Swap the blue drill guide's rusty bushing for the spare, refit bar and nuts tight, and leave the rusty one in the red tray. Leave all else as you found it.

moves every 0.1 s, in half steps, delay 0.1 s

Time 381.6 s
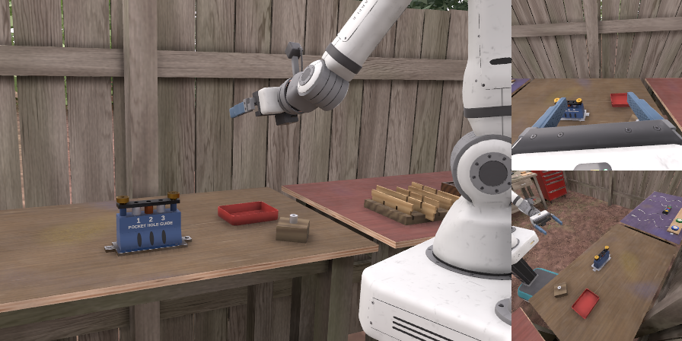C512 R500528529453528583586496551110e585441461

hold
B503500501
B511500503
B522500507
B531500512
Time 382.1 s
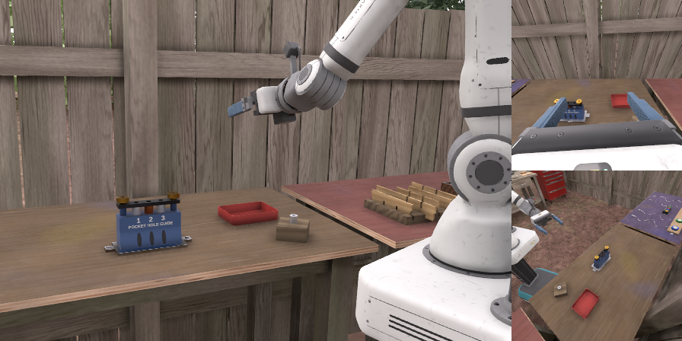C512 R497528532452528583586496551110e582441464

B539501517
B544501521
R498500500 B547501522
B547501522
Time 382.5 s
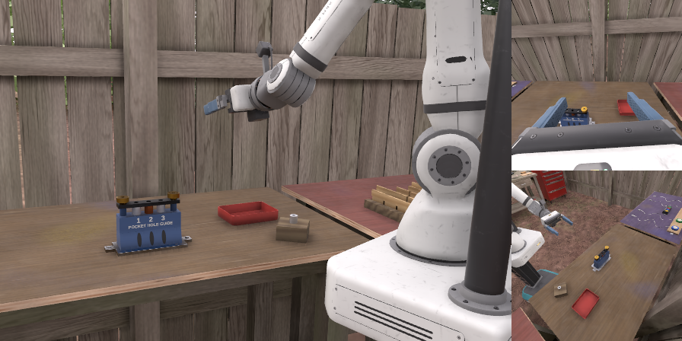C512 R481528541450528582584496554110e569441476

B543502522
B536502520
B527502515
B517503507
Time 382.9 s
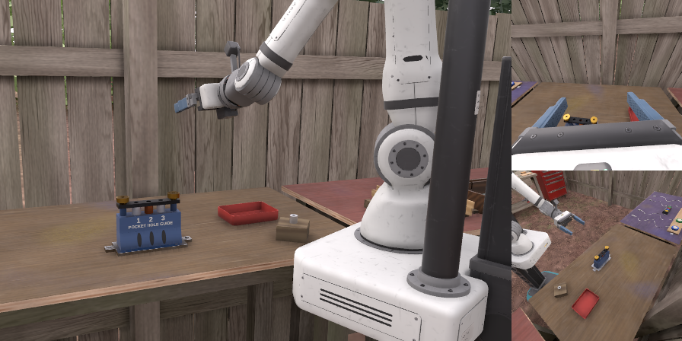C512 R466528547446528579582496558110e557441486

hold
R504498498
hold
hold
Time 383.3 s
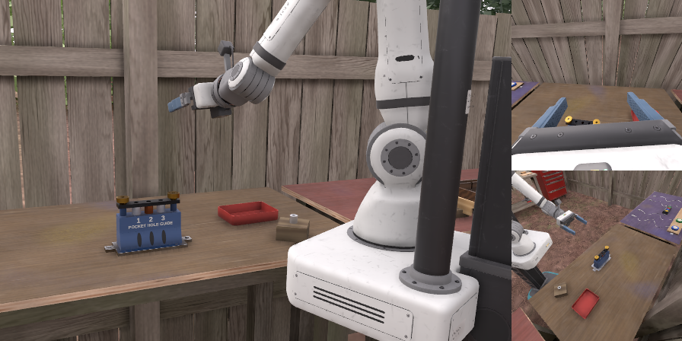C512 R465528547445528579581496558110e556441487

R496502508496508504460 B500500500
R498500512490516506460
R494502518486524510460
R494506522484528512460
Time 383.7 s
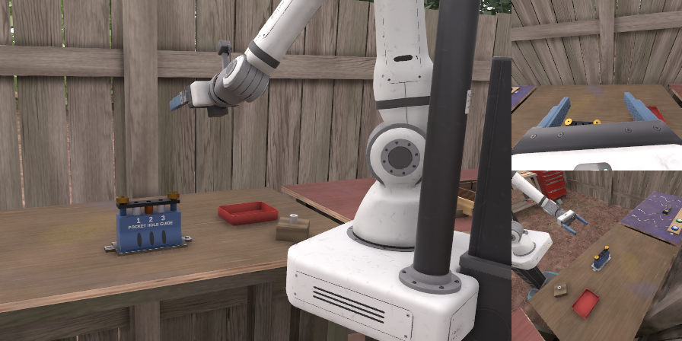C512 R464528550452531582587503549090e553441488

R492508522482530514460
R492508522482532514500
R494508522482532516500
R494510522482532516500
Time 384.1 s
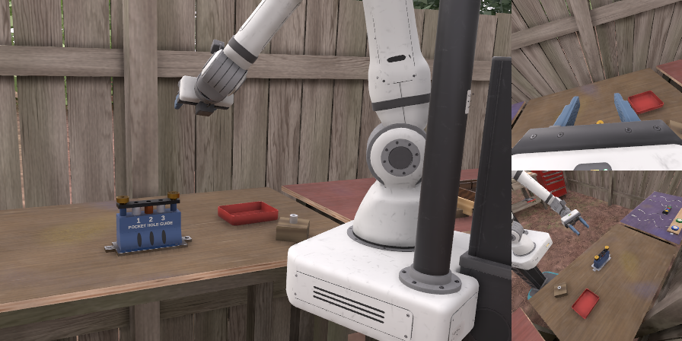C512 R462530555468538587595518527054e546442489

R494510522482532516500
R494510520482532514500
R494512518484532516500
R494514518484532516500
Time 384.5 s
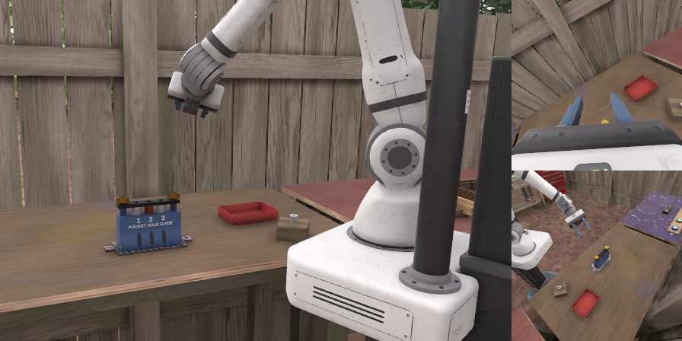C512 R461532559484547587595531501050e539444491

R494516518484532516500
R494516518484530516500
R494516516484530516500
R494516516484532516500
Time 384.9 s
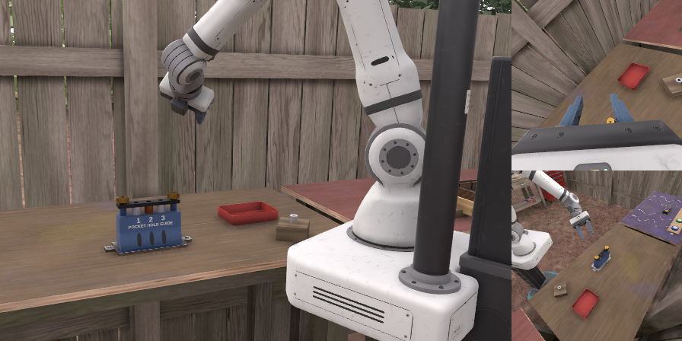C512 R460536563497556583588541475050e532446494

R494518514484532516500
R494520514484532516500
R496520512486532516500
R494522510486532518500
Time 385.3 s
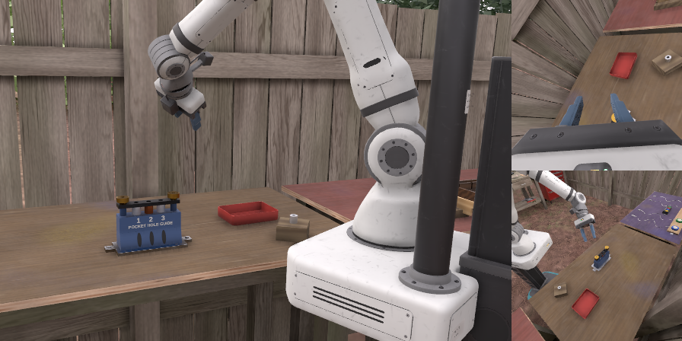C512 R459540566509566575574546451050e526449498

R494522510484532518500
R496522510484532516500
R496522510486532516500
R494524508486532516500
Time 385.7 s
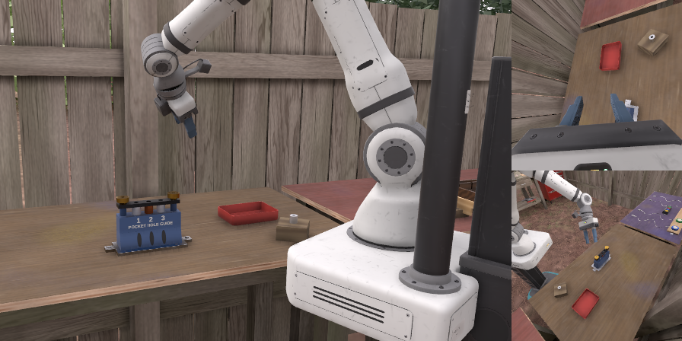C512 R458545568517575564553548430050e522452502

R496526506484532516500
R496526506484532516500
R496524504486532518500
R496524504486532518500
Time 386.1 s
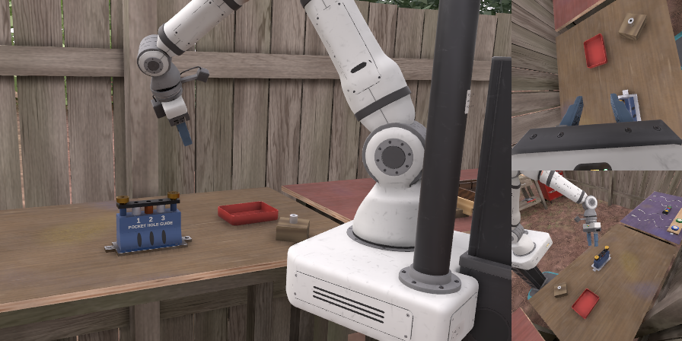C512 R457550569520584551529544415050e518455506

R496526502486532516500
R496526502486532516500
R496526500486532516500
R496526500484532518500
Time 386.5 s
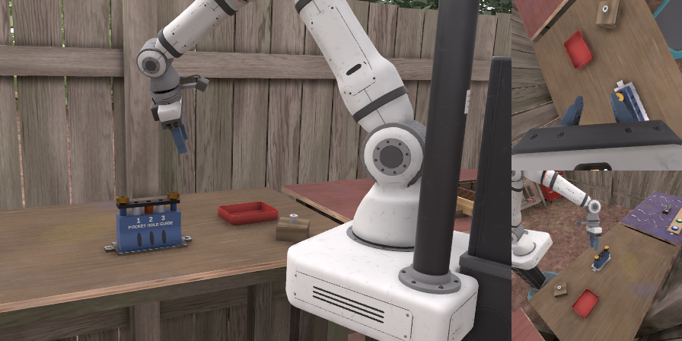C512 R456556570520591536502537407050e516457511

R496526500484532516500
R496526500484532516500
R496526498486532516500
R496526498486532518500
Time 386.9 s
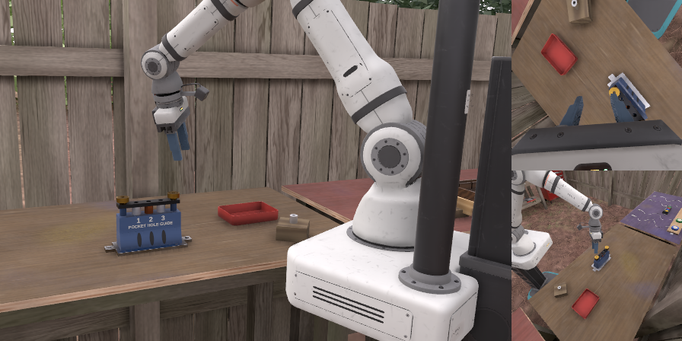C512 R455562570516596521476525406050e515459515

R496526498484532518500
R496526496484532516500
R496526496484532516500
R496524496486530516500
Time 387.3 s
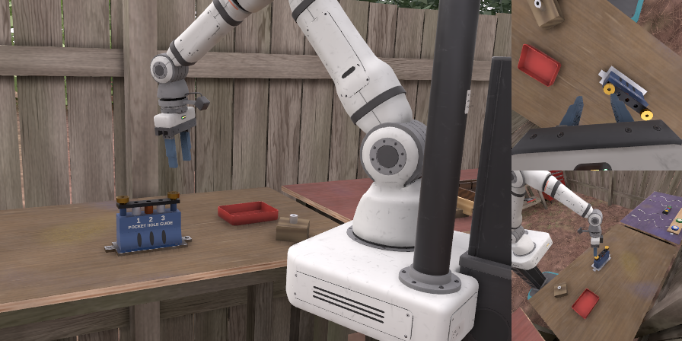C512 R454568569507600507452510413050e515461520

R498518498488524512500
R498512498492518508500
R498506498496510506500
hold
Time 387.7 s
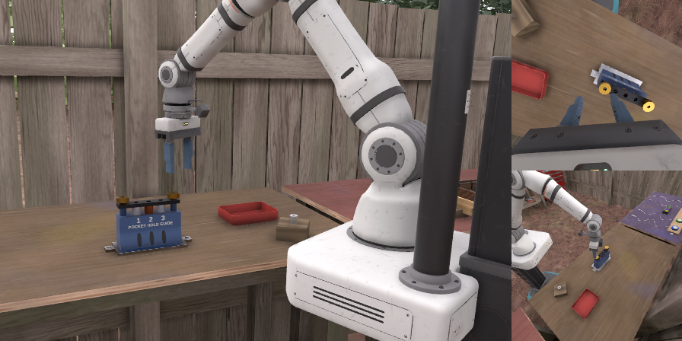C512 R453571569500600500440500420050e516461522

hold
hold
R494512492498498500492
R488524484
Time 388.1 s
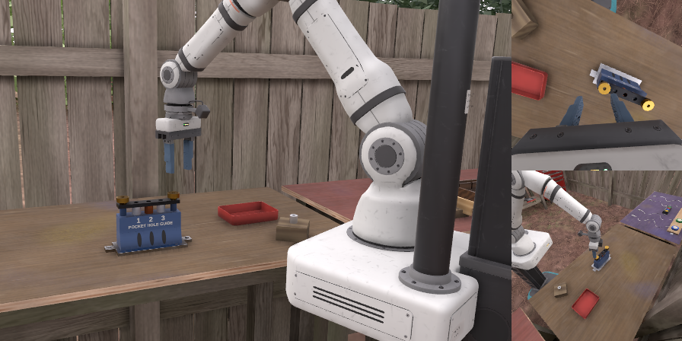C512 R453571568500600500440500420050e515462522

R484540484500496498500
R488550486
R492550492500496500500
R498544496
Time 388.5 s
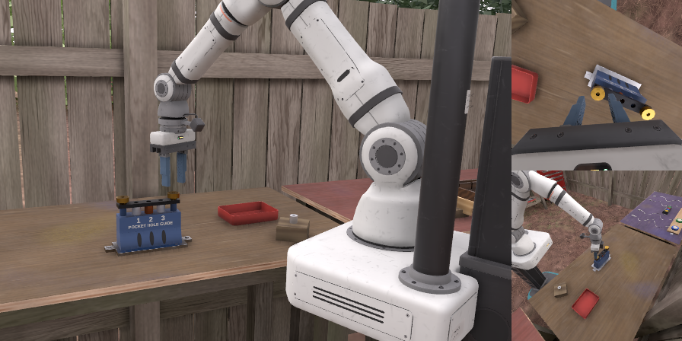C512 R450581565501600500442500418042e510466523

R500532500
R502522500
R502510500
hold
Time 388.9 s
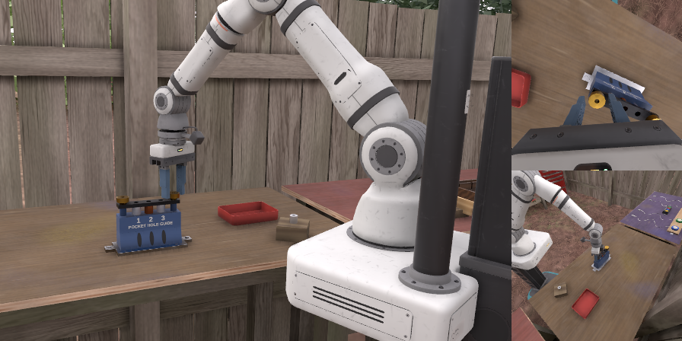C512 R450586565500600500443500418042e509468525

hold
R500500500500500500474
hold
hold
R500498500
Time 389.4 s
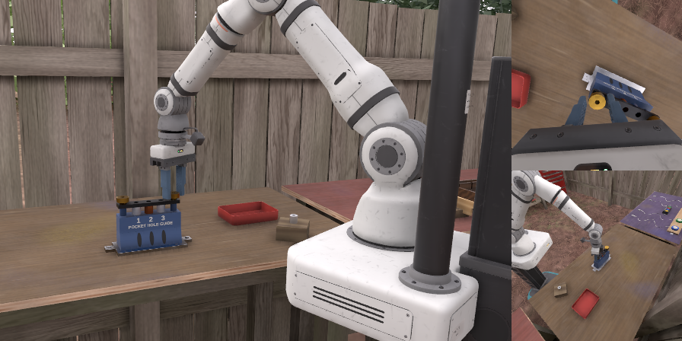C512 R450586565500600500443500418029e508468525

hold
hold
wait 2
R500498502500454500500
R500498502500406502500
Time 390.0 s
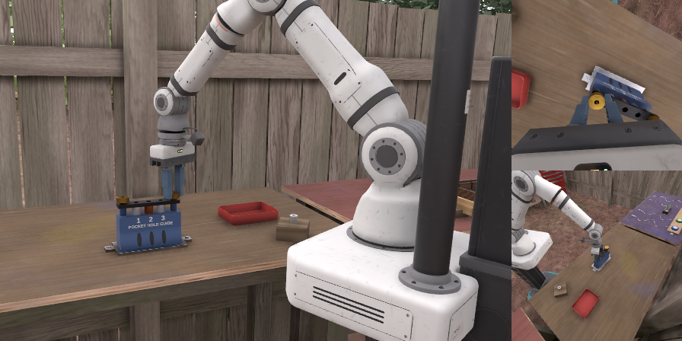C512 R450586565500600500445500416028e508468525

R500498502500386502500
R500498502500386500500
R500498502500384500500
R500498502500384502500
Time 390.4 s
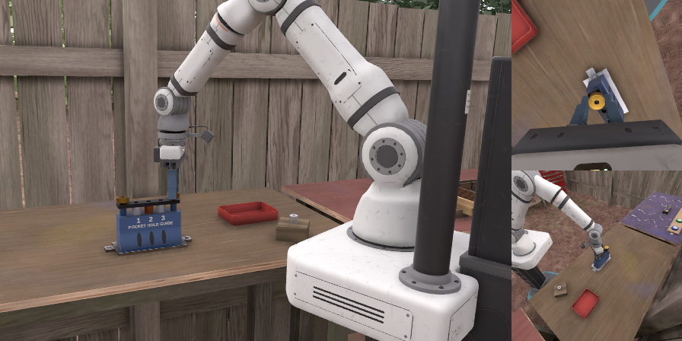C512 R450586565500600500523500403028e508468524

R500498502498384502500
R500498502500386500500
R500498502500386500500
R500498502500386500500
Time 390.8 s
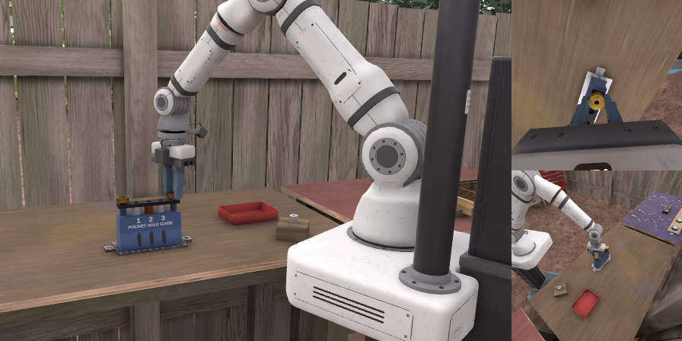C512 R450586565500600500588500452027e509468524

R500498502498384500500
R500498502498384500500
R500498502498386502500
R500498502498394502510
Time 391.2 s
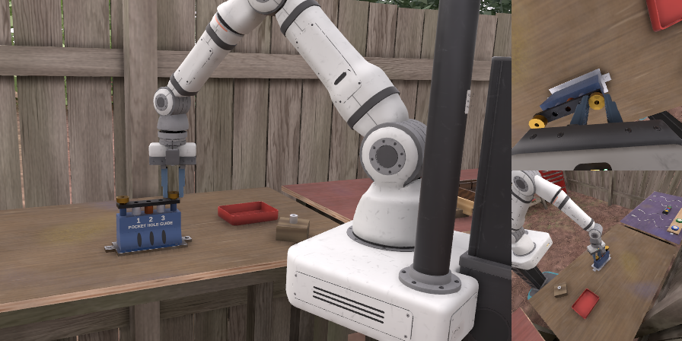C512 R450586565501600500594499534027e508468525

R500498502500432502500
R500498502500474502500
hold
hold
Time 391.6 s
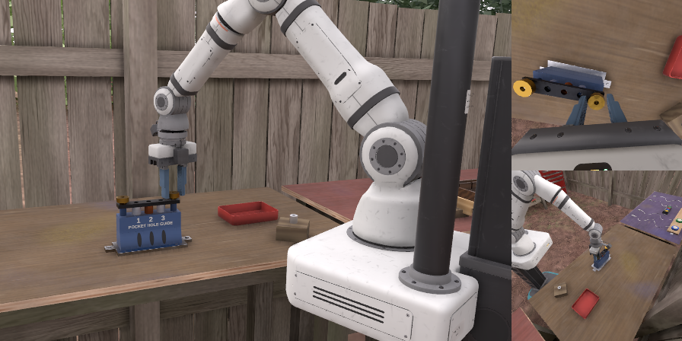C512 R450586565500600500573500568037e509468525

R500500498500500500500
hold
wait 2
R500500500500546500500
R500500500500592500500
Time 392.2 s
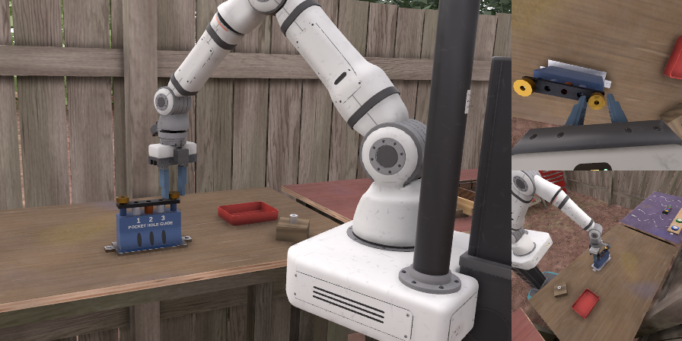C512 R450586565500600500575500566037e509468524

R500498500500612500500
R500498500500614498500
R500500500500614498500
R500500500500614498500
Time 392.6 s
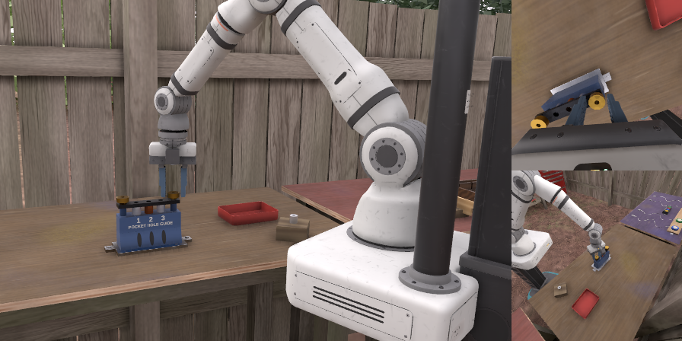C512 R450586565500600500600500490037e509468525

R500500500502614500500
R500500500502614500500
R500500498500614498500
R500498500500614498500
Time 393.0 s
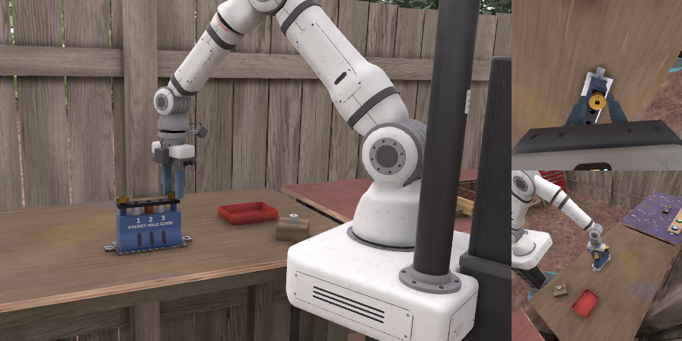C512 R450586565500600500560500420037e508468525

R500500500500614500500
R502500500500614500500
R502500500500614498500
R500498500500614498500
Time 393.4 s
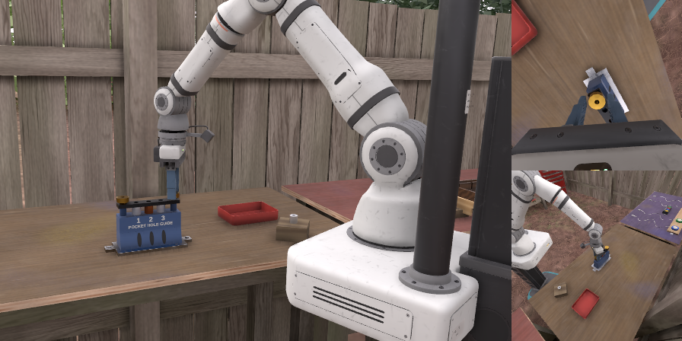C512 R450586565500600500480500402037e509468525

R500500500502614500500
R500500500502614500500
R500498500500614500500
R500498500500614500500
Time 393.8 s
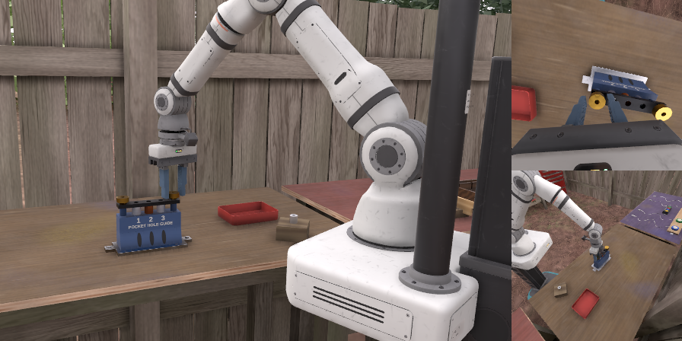C512 R450586565500600500414500449037e509468525

R500500500500614498500
R500500498500614498500
R500500500500614500500
R502500500502614500500
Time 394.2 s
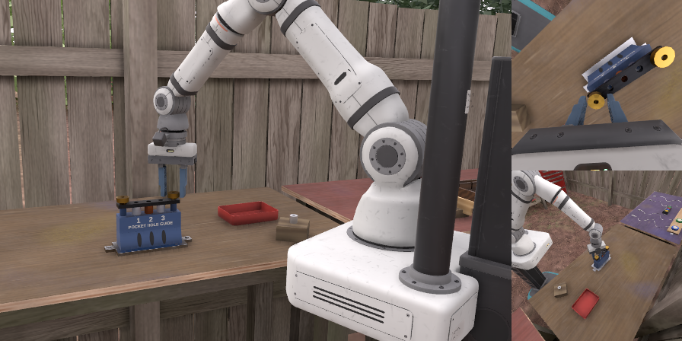C512 R450586565500600500405501530037e509468525

R502498500502614500500
R500498498500614500500
R500500500500614500500
R500500502500614498500
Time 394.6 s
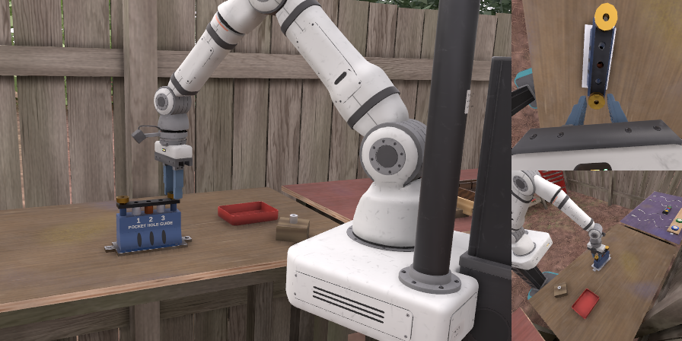C512 R450586565500600500459500591037e509468525

R500500500500614498500
R500500500502606500500
R500500500502568500500
hold
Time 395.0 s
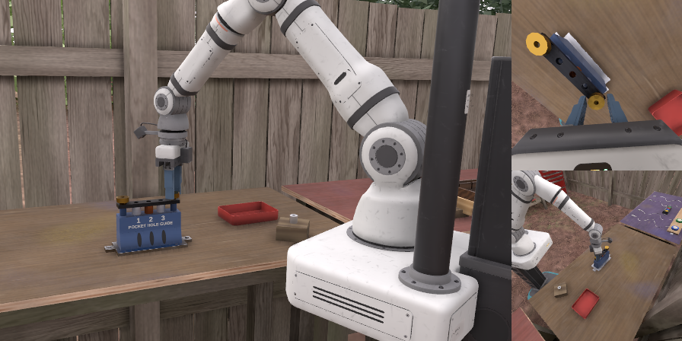C512 R450586565500600500534500594037e509468525

hold
R500500500500500500479
hold
hold
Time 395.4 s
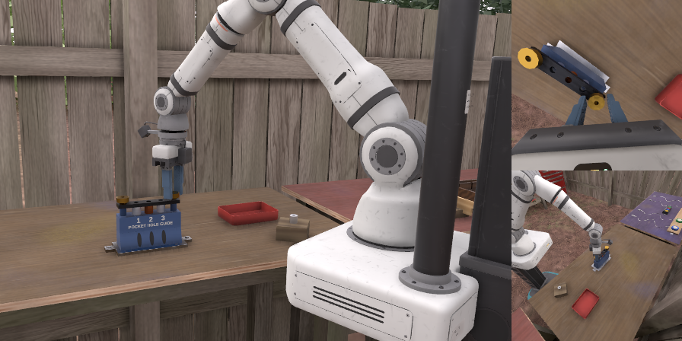C512 R450586565500600500539500592032e508468525

hold
R502498500
hold
R502498500500492500500
R502498500500454500500
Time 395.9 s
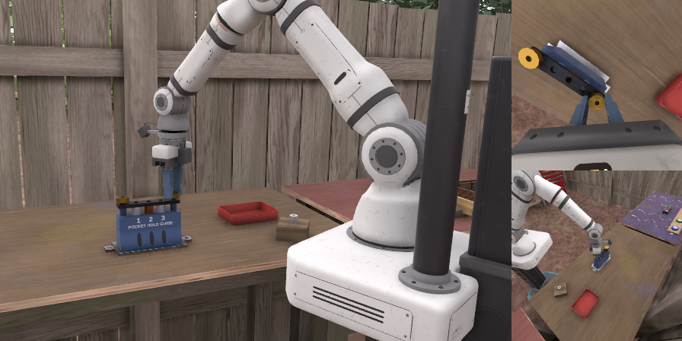C512 R450586565500600500538500592029e509468524

R502498500500410500500
R502498500498388500500
R502498502498386500500
R502498502498386500500
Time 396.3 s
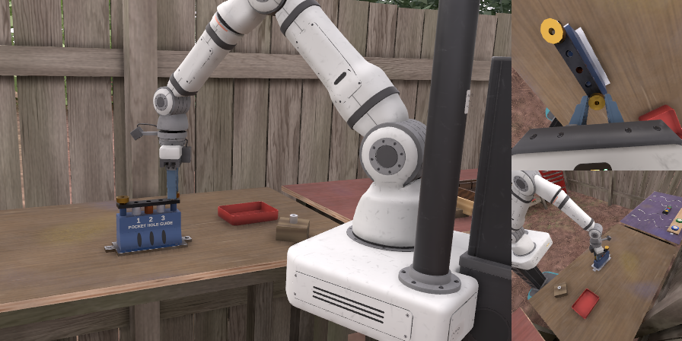C512 R450586565500600500476500597029e508468524

R502498502498384500500
R502498502498384500500
R502498502498384500500
R500498504498384500500
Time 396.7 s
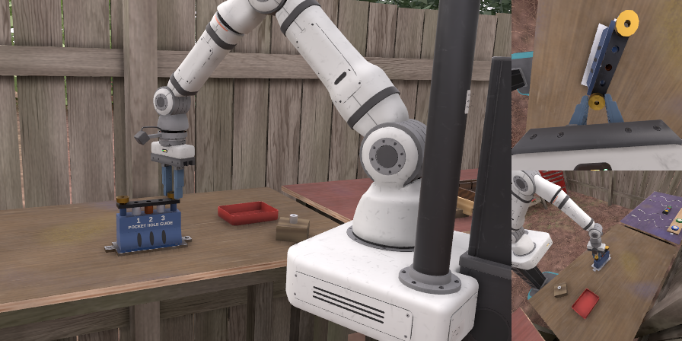C512 R450586565500600500412500548029e509468524

R500498504498384500500
R500498504500384500500
R500498504500384502500
R498498504500384502500
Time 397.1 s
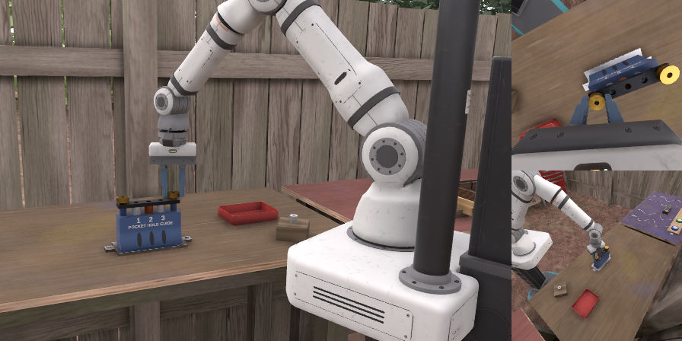C512 R450586565500600500406500466029e509468524

R498498504500384502500
R498498502500384502500
R498498502500386502500
R498498502498386502500
